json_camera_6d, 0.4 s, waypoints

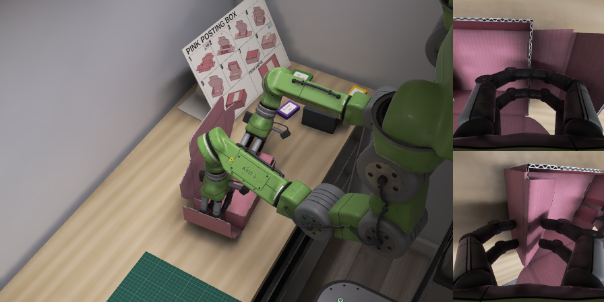R 60 21 1650, -33 84 43, -31 33 -89, 35, tips 18 -25 130, 18 26 130, -18 24 130, -18 -24 130. L -23 159 1516, 1 68 74, -42 67 -61, 0, tips 18 7 129, 18 -3 128, -18 -5 129, -18 5 128. Base. Camera 1287, 0 -67 -74
{"right": {"position": [0.060, 0.021, 1.650], "rotation": [0.891, 0.429, -0.150, -0.308, 0.329, -0.893], "gripper": 0.035, "thumb": [0.018, -0.025, 0.130], "index": [0.018, 0.026, 0.130], "middle": [-0.018, 0.024, 0.130], "ring": [-0.018, -0.024, 0.130]}, "left": {"position": [-0.023, 0.159, 1.516], "rotation": [0.907, 0.304, -0.293, -0.422, 0.672, -0.609], "gripper": 0.000, "thumb": [0.018, 0.007, 0.129], "index": [0.018, -0.003, 0.128], "middle": [-0.018, -0.005, 0.129], "ring": [-0.018, 0.005, 0.128]}, "base": [0.000, 0.000, 0.000]}

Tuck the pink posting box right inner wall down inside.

{"right": {"position": [0.055, 0.025, 1.662], "rotation": [0.844, 0.536, -0.008, -0.350, 0.541, -0.765], "gripper": 0.028, "thumb": [0.018, -0.023, 0.129], "index": [0.018, 0.021, 0.129], "middle": [-0.018, 0.021, 0.129], "ring": [-0.018, -0.020, 0.129]}, "left": {"position": [-0.021, 0.165, 1.521], "rotation": [0.906, 0.301, -0.296, -0.422, 0.672, -0.609], "gripper": 0.000, "thumb": [0.018, -0.009, 0.117], "index": [0.018, 0.021, 0.110], "middle": [-0.018, 0.019, 0.110], "ring": [-0.018, -0.018, 0.111]}, "base": [0.000, 0.000, 0.000]}
